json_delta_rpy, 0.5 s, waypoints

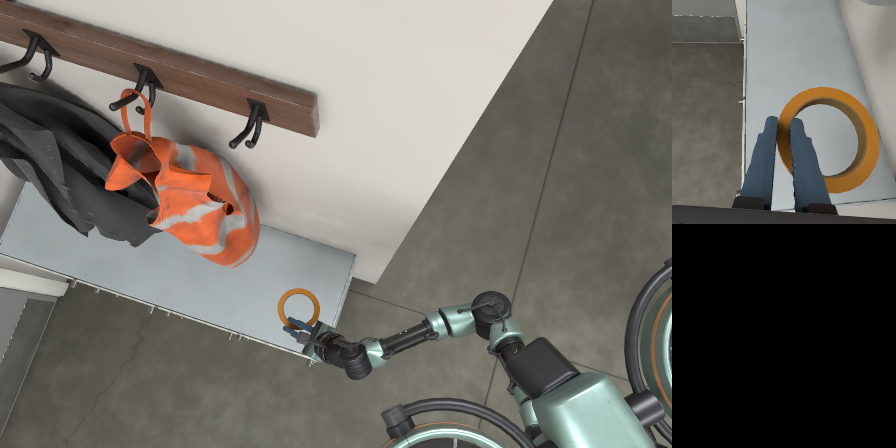R 489 342 192, 57 41 -71, 60 -80 2, 12. Camera 397 261 1689, 17 -9 -98, -45 -89 0

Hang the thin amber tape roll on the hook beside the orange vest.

{"arm": {"position": {"x": 24.2, "y": 10.9, "z": 190.6}, "rotation": {"roll": 0.8, "pitch": -3.2, "yaw": -1.9}, "grip": 0.00}}
